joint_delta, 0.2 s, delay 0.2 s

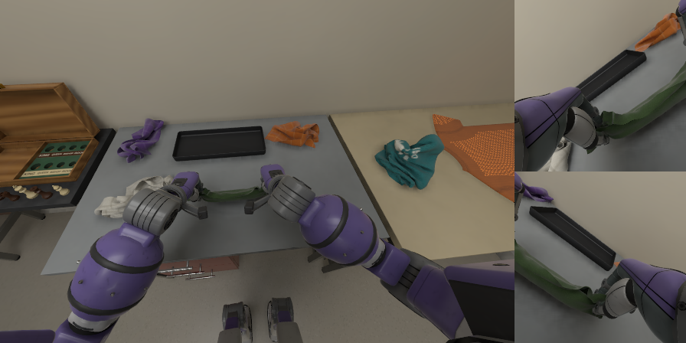R joints 33 26 -47 128 -6 -86 50, 409 -61 865, 12 1 -99, 99 6 12, 0, tips 14 40 125, 24 51 126, 3 49 125, -10 43 56. L joints 15 25 -19 132 1 -77 30, 407 154 861, 12 -1 -99, -99 3 -12, 0, tips 15 -37 125, 24 -52 126, 5 -50 126, -10 -44 55. Torso joints 465. Base. Head -5 55. Camera 142 -6 1342, 57 -5 -82, -9 -100 0

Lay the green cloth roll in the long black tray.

R527487509499499495489500t504527488i496486494m502490494r500499500 L533499508502508493492500t503472488i496515494m500513492r500501500 B500500500
